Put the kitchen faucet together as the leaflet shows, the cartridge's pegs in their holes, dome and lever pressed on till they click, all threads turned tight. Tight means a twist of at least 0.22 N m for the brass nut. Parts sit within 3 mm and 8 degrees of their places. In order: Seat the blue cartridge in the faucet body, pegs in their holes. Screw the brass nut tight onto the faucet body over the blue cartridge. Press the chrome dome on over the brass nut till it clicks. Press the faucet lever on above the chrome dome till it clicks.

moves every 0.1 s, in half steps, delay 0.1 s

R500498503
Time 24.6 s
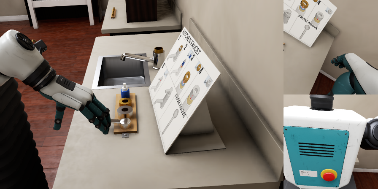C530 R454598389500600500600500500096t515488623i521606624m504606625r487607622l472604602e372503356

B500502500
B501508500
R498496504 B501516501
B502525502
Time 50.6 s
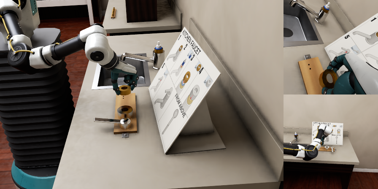C530 R473630487500600500576500564042t515518624i525575625m506575625r490542557l478542551e384598497

R499490511
R507478526
R517470552500498500500
R532466579
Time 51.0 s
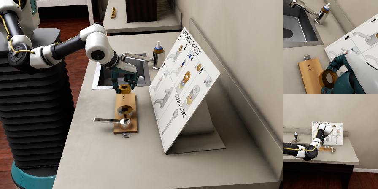C530 R474628489500600500576500564042t516518624i525575625m506575625r490542556l478542551e386599498

R539470600
R544470608
R544470611
R543468613500498500500
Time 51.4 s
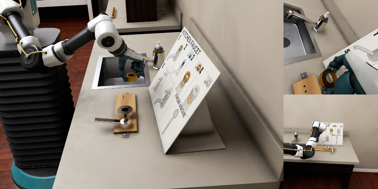C530 R482623507499600500576500565042t516518624i525575625m506575625r490542556l478542551e396605510

R543468613
R543468610
R544470611
R544470611500498497500
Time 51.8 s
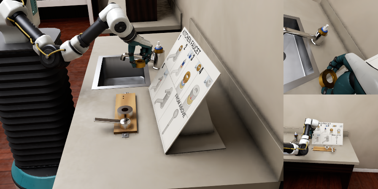C530 R491618528499600500575501566042t516518624i525575625m506575625r490542556l478542551e408607527

R544470611
R543470610t501521495m500490498r499501500
R543474610500498500500
R544478614
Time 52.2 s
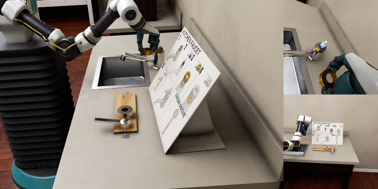C530 R499613548500600500575500566042t516518624i525575625m506575625r490543556l478542551e418604546

R543484610
R543488607501500499500
R535492589
R526494571
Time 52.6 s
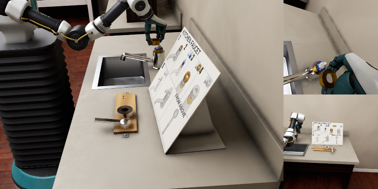C530 R508611569500600501574500567042t516518624i525575625m506575625r489543556l478542551e423598562

R515494543501498499500
R506496522
R500496506501500499500
hold
